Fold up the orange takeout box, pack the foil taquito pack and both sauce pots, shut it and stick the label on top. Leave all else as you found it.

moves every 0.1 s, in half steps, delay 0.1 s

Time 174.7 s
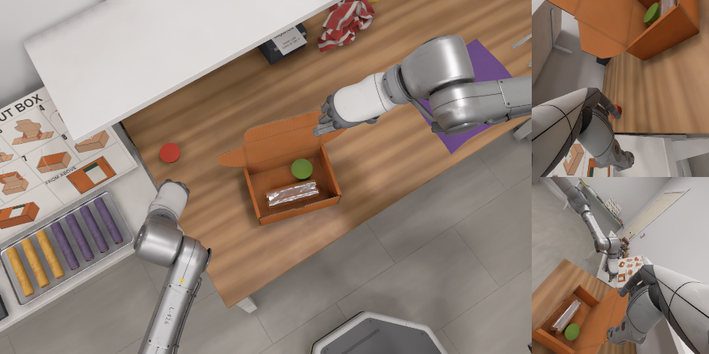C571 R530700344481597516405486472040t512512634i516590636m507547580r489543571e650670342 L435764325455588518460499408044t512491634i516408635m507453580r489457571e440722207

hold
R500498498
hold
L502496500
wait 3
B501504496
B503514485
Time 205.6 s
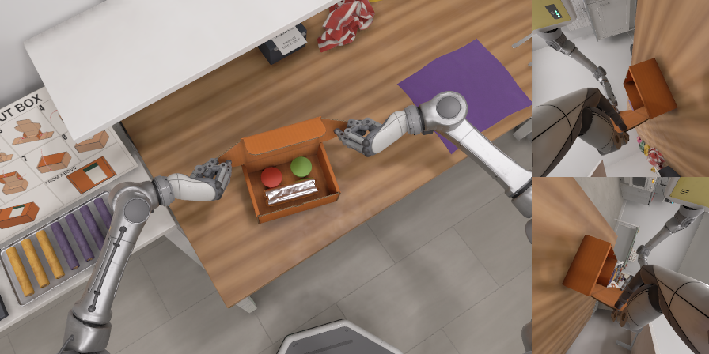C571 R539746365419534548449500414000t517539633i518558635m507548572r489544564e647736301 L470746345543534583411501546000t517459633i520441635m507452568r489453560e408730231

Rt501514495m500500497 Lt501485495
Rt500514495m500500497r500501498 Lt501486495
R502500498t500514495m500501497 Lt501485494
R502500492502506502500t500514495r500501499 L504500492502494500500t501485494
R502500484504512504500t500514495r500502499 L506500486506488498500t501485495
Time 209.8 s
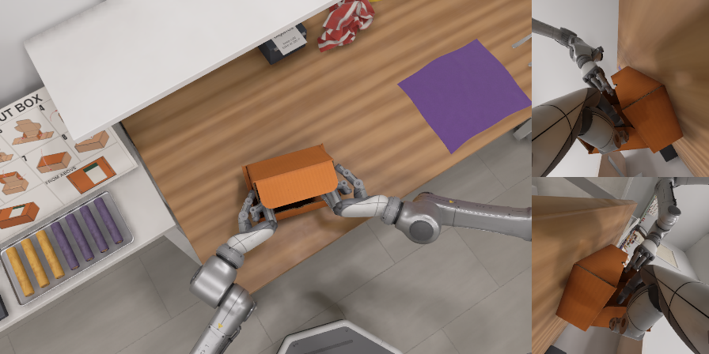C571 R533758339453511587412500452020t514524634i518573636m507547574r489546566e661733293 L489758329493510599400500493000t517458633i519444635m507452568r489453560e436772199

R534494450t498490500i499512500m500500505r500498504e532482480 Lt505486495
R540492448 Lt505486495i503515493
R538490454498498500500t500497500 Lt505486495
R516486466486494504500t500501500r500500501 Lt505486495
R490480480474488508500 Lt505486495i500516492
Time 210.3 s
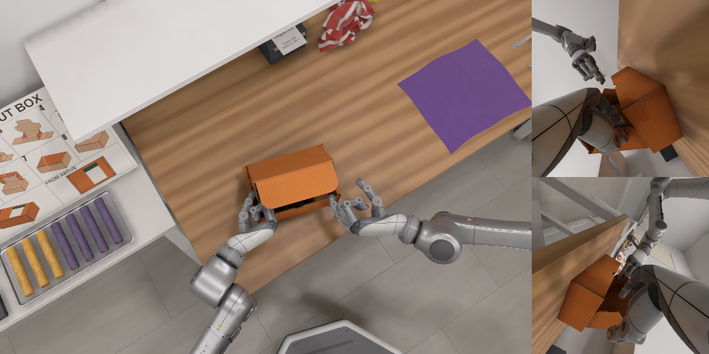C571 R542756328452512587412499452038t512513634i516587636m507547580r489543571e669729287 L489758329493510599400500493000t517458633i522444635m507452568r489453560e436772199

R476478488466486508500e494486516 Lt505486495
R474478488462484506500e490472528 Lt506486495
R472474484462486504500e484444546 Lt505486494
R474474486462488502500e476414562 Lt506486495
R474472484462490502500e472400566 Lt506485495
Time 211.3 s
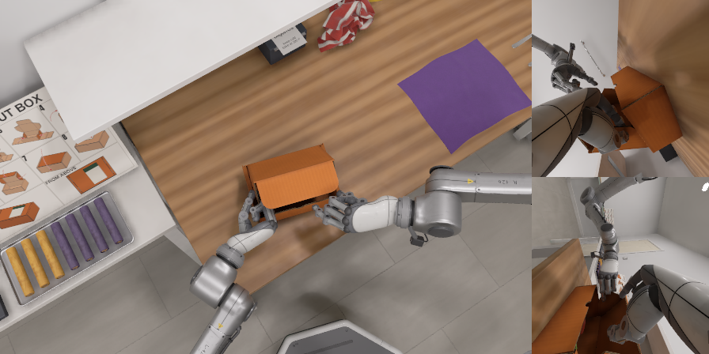C571 R530746320438556555422460452036t513514634i516587636m507547580r489543571e662701304 L489758329493510599400500493000t517458633i521444635m507452568r489453560e436772199

R478476486460506496500e476470522 Lt507486495
R478476488460508496500e478480518 Lt507486495e498498504
R480478490464510498500e472464522 Lt507486495
R482482492466512498500e466444524 Lt507485495e498508506
R480478498468516496500 Lt508485495
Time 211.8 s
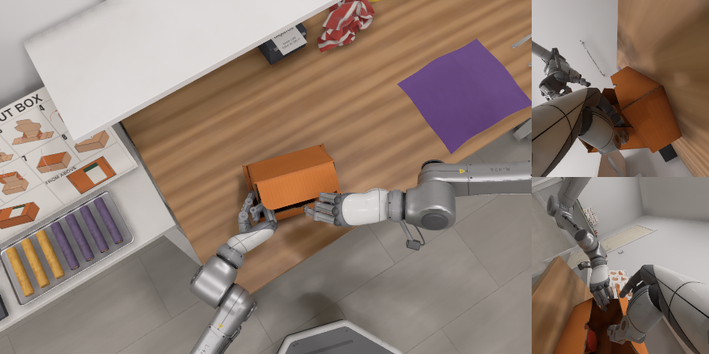C571 R525742317442574536418449473036t513514634i516587636m507547580r489543571e656691309 L489759329493511599400500493000t517458632i521444634m507452568r489453560e436772199

R480480498466518494500 Lt508485495
R480480500468520492500 Lt508485495
R482480500470522492500 Lt508485494
R482480504472526488500 Lt508485494
R480480506476526486500 Lt508485494
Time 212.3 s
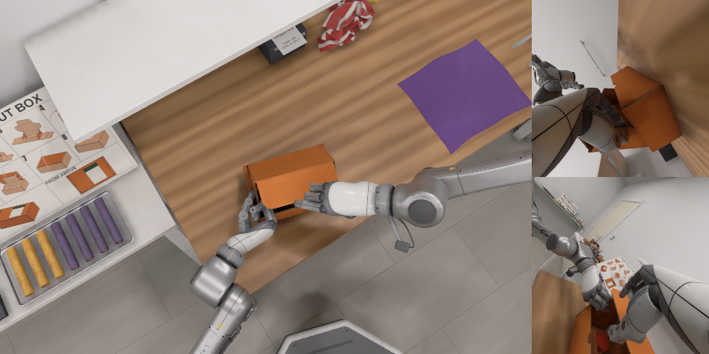C571 R520737317452585522413451502036t513514634i516587636m507547580r489543571e644671314 L489758329493510599400500493000t517457633i521444635m507452568r489453560e436772199

R478480508480528482500 Lt509486494
R478480508484530480500 Lt509486495
R478480512488532476500 Lt509486495
R476480514492532476500 Lt508486495
R476480520494532478500 Lt509485495
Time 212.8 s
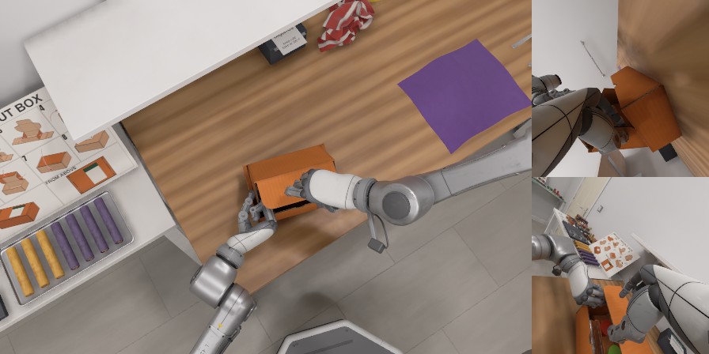C571 R515733319473595517411468532036t513514634i516587636m507547580r489543571e625645313 L489758329493510599400500493000t517458633i521444635m507452568r489453560e436772199

R476484522496534480500e400420467 Lt509485495
R478488524498536480500e412444473 Lt509485495
R480494524496536482500e420462478 Lt509486494
R482500522496536484500e426476482 Lt509486494
R482504520494536486500e430486486 Lt509486494
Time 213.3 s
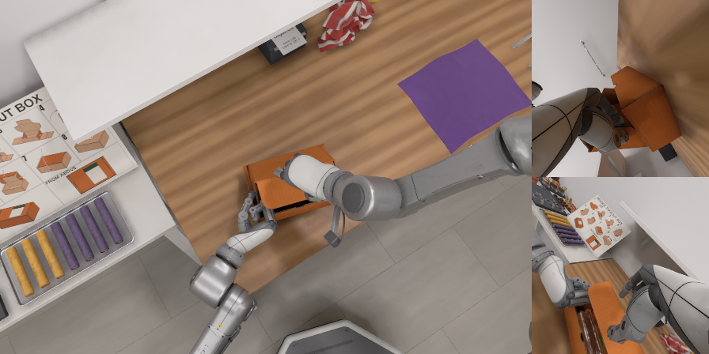C571 R511731326494598516421486560036t513514634i516587636m507547580r489543571e602627306 L488758329493511599400500493000t517457633i521444635m507452568r489453560e436772199

R482510518494536486500e432498492 Lt509486495
R482512516494534486500e440508500 Lt508486495
R488508510496522490500e460510502 Lt508486495
Lt509486495
Lt508486495
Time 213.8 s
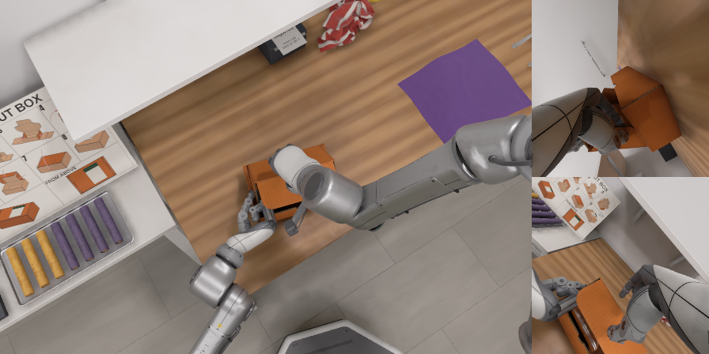C571 R508733330509599511438497579036t513514634i516587636m507547580r489543571e587625303 L488758329493511599400500493000t517457632i521444635m507452568r489453560e436772199

Lt508486495
R502500498 Lt507488496i500514494
R502506498 L502496500t503495499i500505498
R502510498500502500500 L502494500t500501500i501500500
R504512496 Li501499500
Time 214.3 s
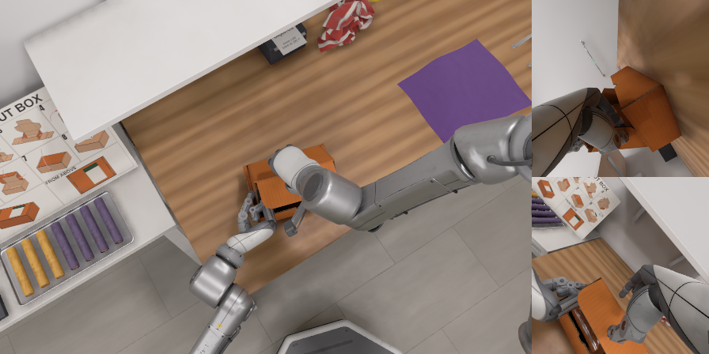C571 R508734330509599511438497579036t513514634i516587636m507547580r489543571e587626304 L488758329493511599400500493000t517458633i520443635m507452568r489453560e436772199

R504512496
R504512496 L502498498t500501500i500499500
R502512498498500500500 Lt499502500i500498500
Rt500502500i500497500 Lt499507500i499491500m500501503r500501503
R502504498t500506499i500492499m500500498r500500498 L502498498t498511500i498487500m500501506r500501505
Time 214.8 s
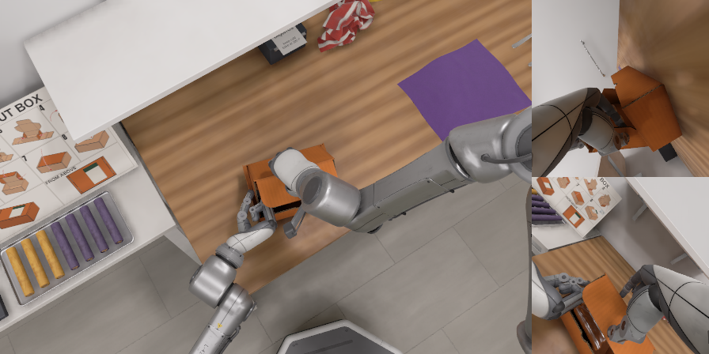C571 R508737330509599510439497579037t513514634i516588636m507547580r489543571e586628306 L488758329493511599400500493000t517461633i520441635m507452568r489453560e436772199

Rt500506499i501492499m500500497r500500497 L502498486t498512501i497487501m500500506r500501506
Rt500506499i501492499m500500496r500500497 L504498470t498507501m499499505r500501506
Rt500505500i501493500m500500497r500500497 L504496454i498496500m499500507r500501505
Rt500505500i500494500m500500497r500500497 L500494442m500500503r500502504e498498450
Rt500503500m500500497r500500497 L494492436m500500502e490492440
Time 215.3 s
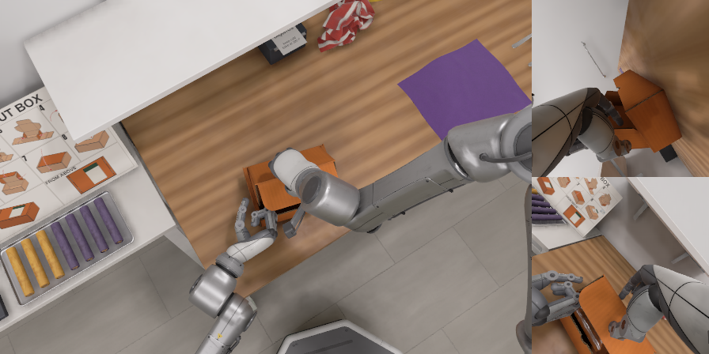C571 R508738330509599510439498579027t514521634i517581635m507547575r489544567e586629306 L489758322493511599400500493018t515473634i517426635m506453578r489455569e436772195

Rr500501498 L486492438m500500502r500501502e484484442
Rt499500500i500498500 L472488478492498500500m500500502e472478484
Rt499499500i500499500m500500501r500501501 L456486526482496502500e460472538
Rt500500501i500498500m500500502r500500502 L446482560474494498500m500500501e458472574
Rm500500503r500500502 L446484566470490490500e462472582
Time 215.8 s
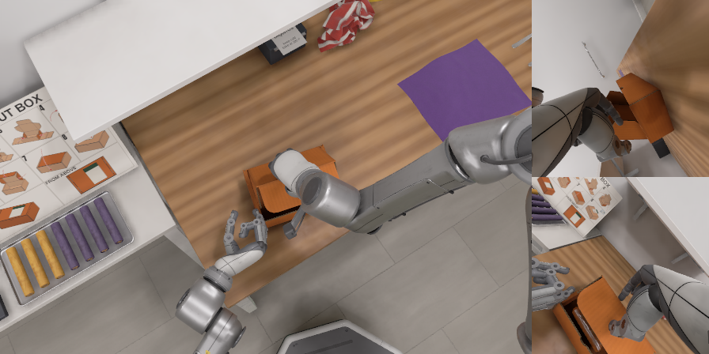C571 R508738330509599510439498579025t514522634i516579635m507547574r489545566e586629306 L481756317491518598400499491018t515473634i517425635m507453580r489456572e431768187

Ri500499500m500500503r500499502 L452484562468488484500e472474580
Ri500499500r500499502 L460484556468486484500
Rm500500502 L468484548470486482500
Rt500501499r500500501 L476486544472486478500
Rr500500501 L484488538474486476500
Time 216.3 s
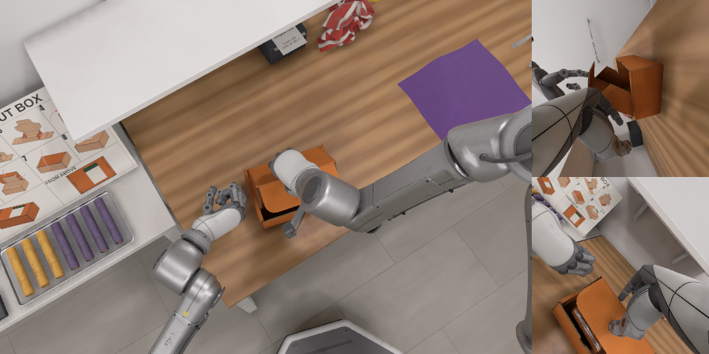C571 R508738330509599510439498579024t514522635i516578635m507547577r489543569e586629306 L469754332486546588403510480018t515473634i517425635m507453580r489456572e424762206

Rm500500501 L490490534476486474500
Rr500500501 L496492530476486474500
L500494528476488474500
L508494528476490474500e518498552
L514496530474490476500
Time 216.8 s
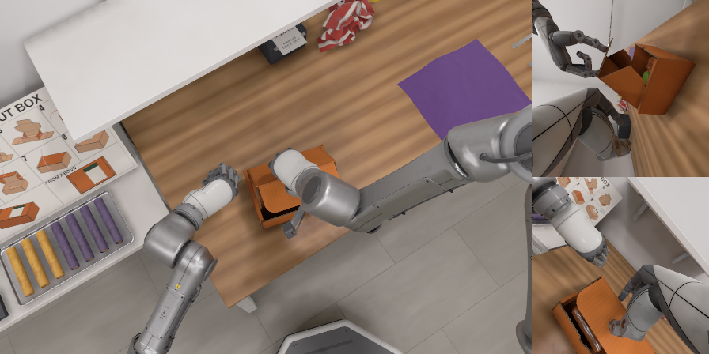C571 R508738330509599510439498579024t514523634i516578635m507547578r489544570e586629306 L467753340490567574410526465018t515473634i517425635m507453580r489456572e425760219

L526498536470496480500
L538500540468502486500
L550500542472514496500
L558502540476522504500
L560502536480528510500
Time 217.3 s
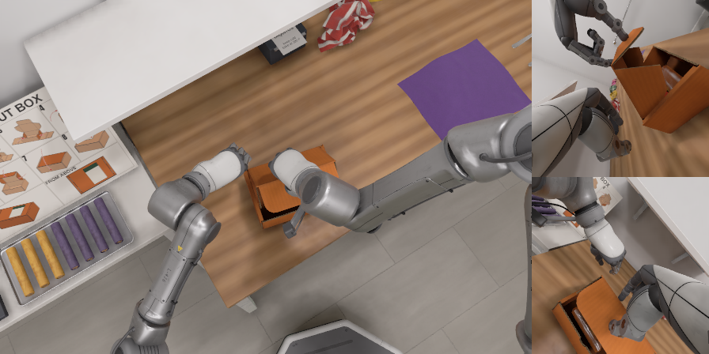C571 R508738330509599510439498579024t514523634i516578635m507547578r489544570e586629306 L476754349501584555412526461018t515473634i517425635m507453580r489456572e429754236

L562502534480530510500
L562504532476526506500
L562506528470518502500
L558510522466508498500
L552510518466502494500
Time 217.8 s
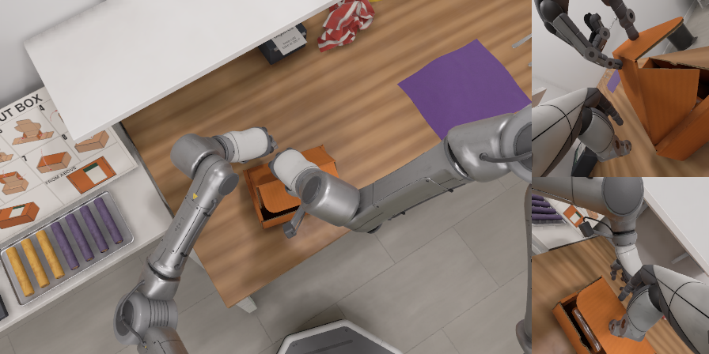C571 R508738330509599510439498579024t514523634i516578635m507547578r489544570e586629306 L492757357506594534404515475018t515473634i517425635m507453580r489456572e434741258

L534522508476500494500
L516536500
L502546494
L500544494
L502530494
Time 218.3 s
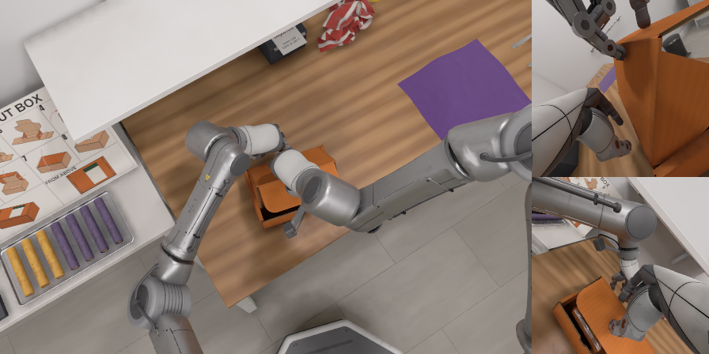C571 R508738330509599510439498579024t514523634i516579635m507547578r489544570e586629306 L497765358509598520405514474018t515473634i517425635m507453580r489456572e441739265

hold
hold
hold
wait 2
R508508490510496506500 L500498492500496500500
R512518484518492512500 L502498486500494500500
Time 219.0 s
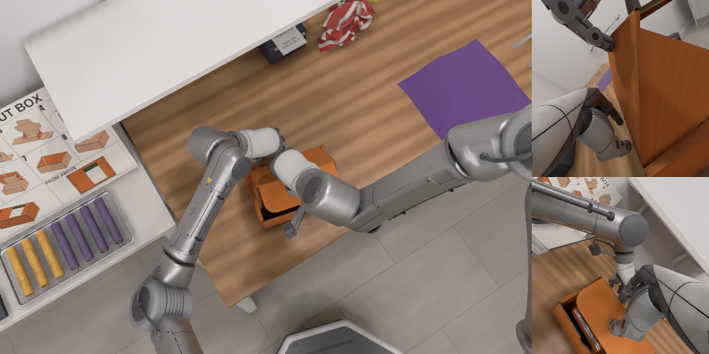C571 R508738330509599510439498579024t514523634i516579635m507547578r489544570e586629306 L498768358509597520405514473018t515473634i517425635m507453580r489456572e441741263

R514526484524492520500 L502498482500494500500
R510528490528496524500e520574546 L504498484500496500500
R506530494524498522500e508574540 L502498490
R502532498520500518500 L502498494500498500500e508506500
R500534504514500512500e510574534
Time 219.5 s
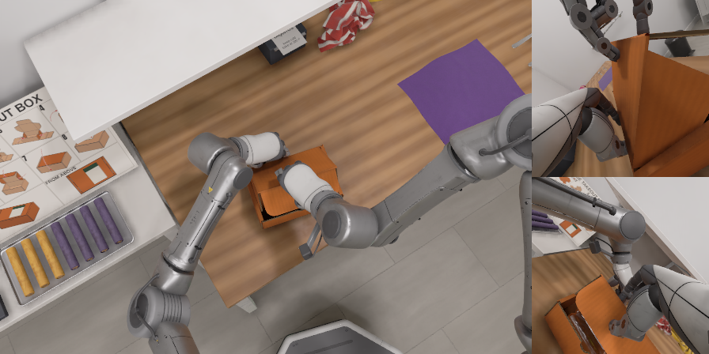C571 R509743328494595530438473574024t514523634i516578635m507547578r489544570e591642315 L498768355508597521406514470018t515473634i517425635m507453580r489456572e440744260

R500534506510500508500e516578532 Lt500501500
R500532508506500506500 Li499500500
R500530504506500506500
R500520502
hold
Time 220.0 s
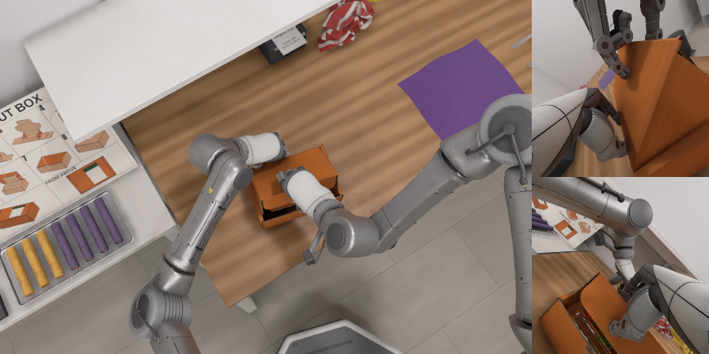C571 R509751330487592537440463571025t514522634i516578635m507547578r489544570e593657321 L498768355508597521406514469019t515474634i516425635m507453580r489456572e441744260

hold
hold
R506500498506500506500t500501500
R508500492512500510500t500501500i500499500
R508504490514500510500t500499500i500501500
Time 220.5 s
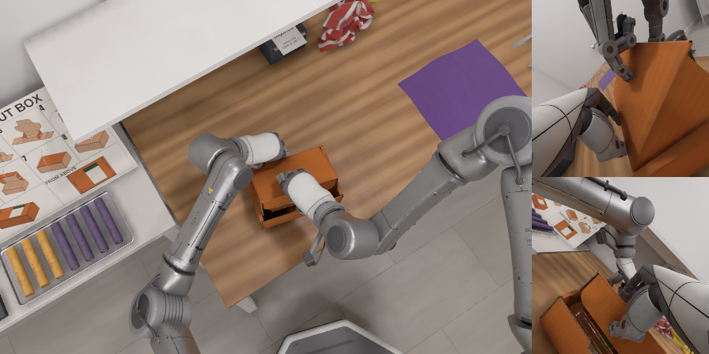C571 R509752330485591539441460570025t514521634i516578635m507547578r489544570e593660322 L498768355508597521406514469019t515474634i516425635m507453580r489456572e441744260

R506510492514500510500i500501500e510550514
R506516492514500512500t500498500i500501500e510564514
R508520492514500512500t500498500i500501500e514570514 Lt500499500
R506522492514500512500t500498500i500502500e508572510
R506520492514500512500e510570508
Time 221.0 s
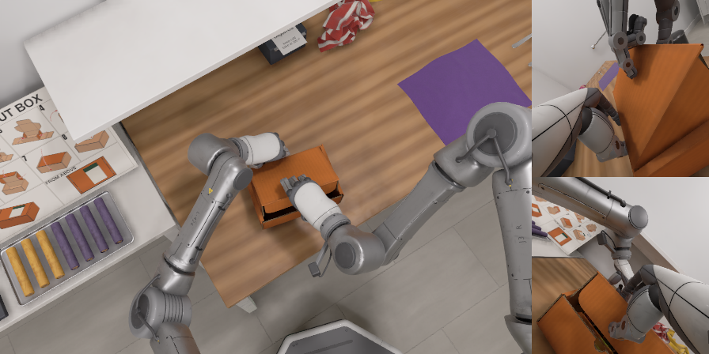C571 R510754328477584549445447565028t513519633i516580635m507547578r489544570e595672324 L498768355508597521406514469019t515474634i516425635m507453580r489456572e441744260

R504514496510498510500
hold
R502502500502500502500
Li501500500
hold
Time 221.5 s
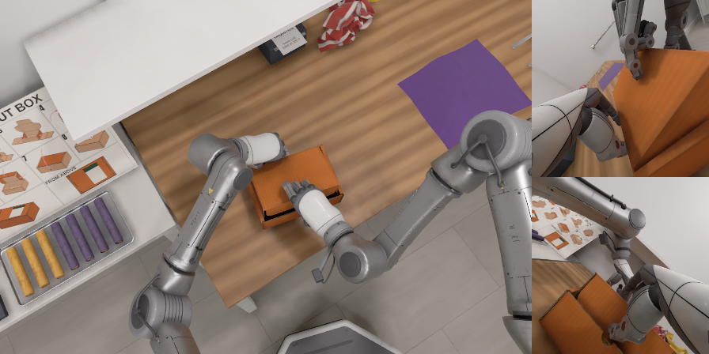C571 R511756327472579554449440561031t513517633i516582635m507547578r489544570e596681325 L498768355508597521406514469018t515473634i516425635m507453580r489456572e441744260

R502498500500500498500t500499500i500501500
R508498494496498494500t499495500i500506500m500499501
R512496486490496490500t498491500i500509500m500499502r500500501
R512498484484496488500t498491500 Li500501500
R510502486482498486500t499495501m500501501r500500501e506464496
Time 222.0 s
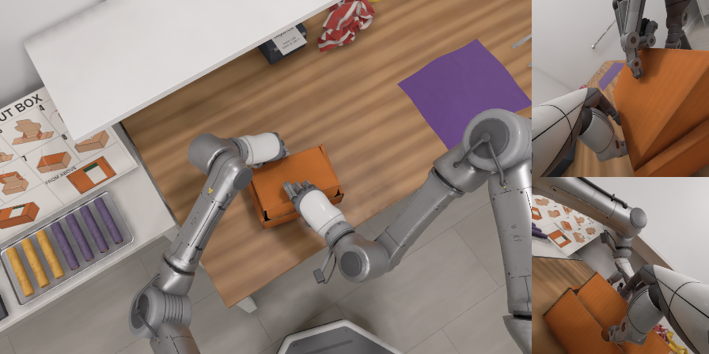C571 R512757326475582551446444563038t512513633i516587635m507547579r489544570e597679325 L498768355508597521406514469018t515473634i517425635m507453580r489456572e441744260

R508504488478500482500t500501500
R506504488476500478500
R504508488476500478500
R502510490476500480500t500501500i501496500
R502512494478500482500i501495500
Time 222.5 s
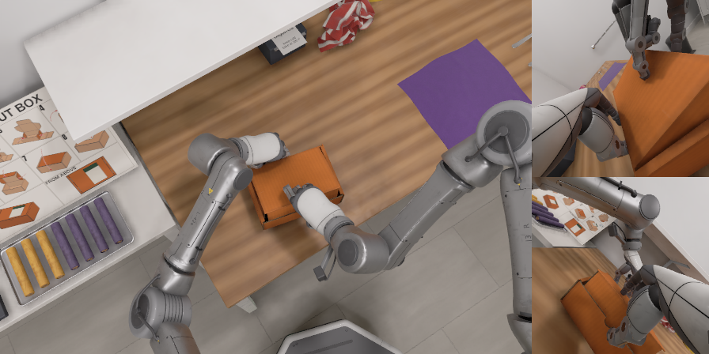C571 R514758322489593534438466571045t512510634i516595635m507547580r489544571e598669324 L498768355508597521406514469018t515473634i517425635m507453580r489456572e441745260

R502514494480500484500i501494500e486472492
R502514496486500486500e484480494
R500512496490500490500i501493500e490492498
R500510496i501494501e492502500
R502508496
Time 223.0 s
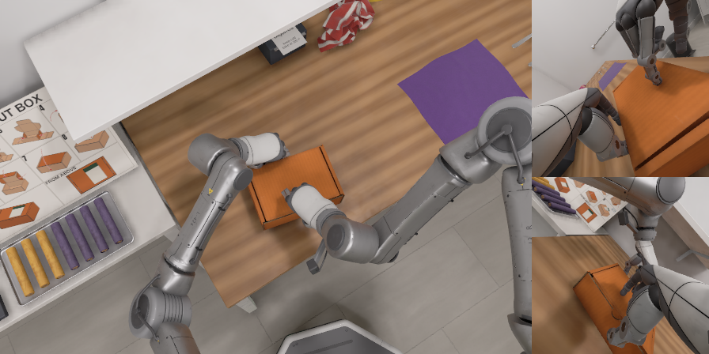C571 R515762321501598520435485575043t512510634i516592635m507547580r489544571e596663323 L498768355508597521406514469018t515473634i517425635m507453580r489456572e440745260

R502506498
Ri500496500
hold
hold
Rt500502500 L500490502
Rt501505500i500494500 L498476504500498500500
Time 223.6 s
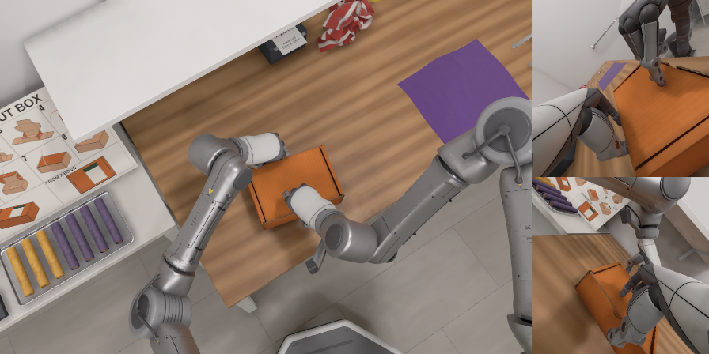C571 R515763321501598520435486575042t512510634i516590636m507547580r489544571e595664323 L498768355508597521406514469018t515473634i517425635m507453580r489456572e441744260

Rt501508501i500491500 L498454506
Rt501510501i500488500 L496438508500496500500
Rt501508500 L482434520496484496500
R504498498t501506500i501488500 L466438530496472492500
R502486498t501507500i501493500 L458428520502472494500
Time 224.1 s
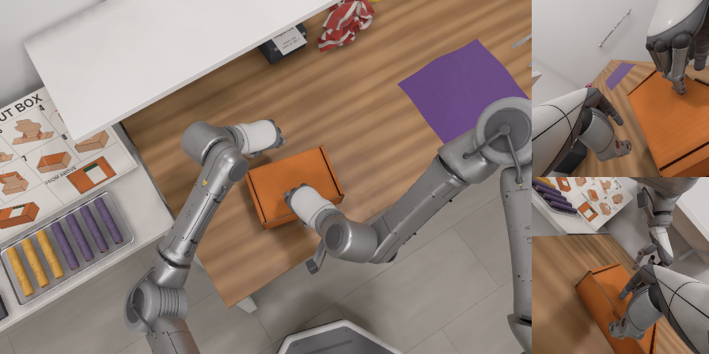C571 R515763321501598520435486575028t514522634i515584636m507547580r489544571e595664323 L495756358508598520409516461018t515473634i517425635m507453580r489456572e439739264

R502466498t500501500i501493500 L462412500508482498500
R500444498t500503500i500496500 L474400470514494504500
R498432500502500502500t500502499i500494499e514446484 L484396448516502506500
R478446518506498512500t501508498i501491498m500500498r500500498e512476492 L492400434512502502500
R458468538512496522500t500501500i500500499m499500500r500500501e512520506 L496404432506496496500
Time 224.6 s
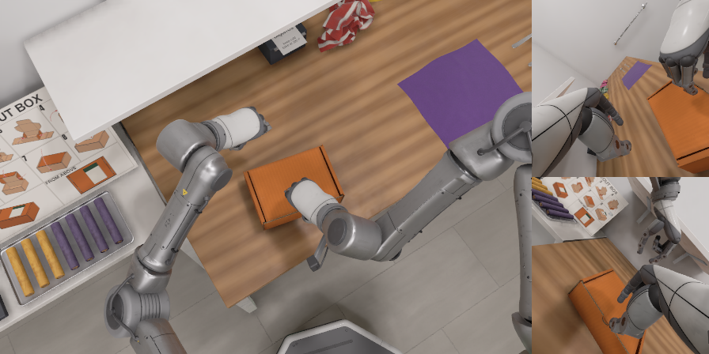C571 R514752321500598520435484575017t515527634i516573635m507547580r489544571e597656321 L487732354506595530413519454018t515473634i517425635m507453580r489456572e432733262

R444482554516496530500r500500501e512552516 L502414430498492492500
R438484558518494534500i499504501m500500501e512564518 L506418424492494490500
R440482556518494536500e514572518 L512424414490502496500
R444480550516494536500e510570514 L515430408490514502500
R452480544514496534500e510564512 L517440410492522508500
